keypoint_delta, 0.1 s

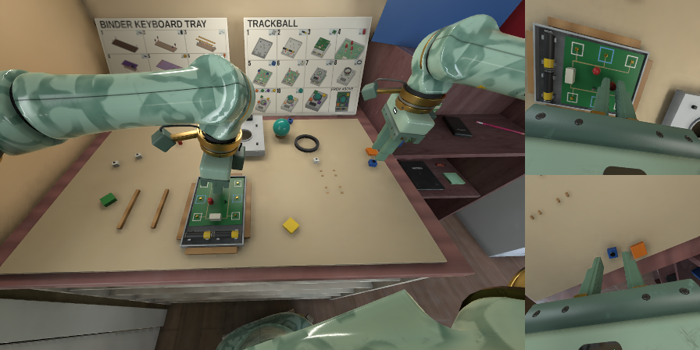R 293 302 322, 0 100 1, 19 -1 98, 31. L -98 318 226, -21 98 -1, -3 0 100, 10. Base. Head -16 51. Camera 364, 0 78 63, 100 0 0

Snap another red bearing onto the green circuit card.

R500500500 L500505501500499489500499509 B500500500
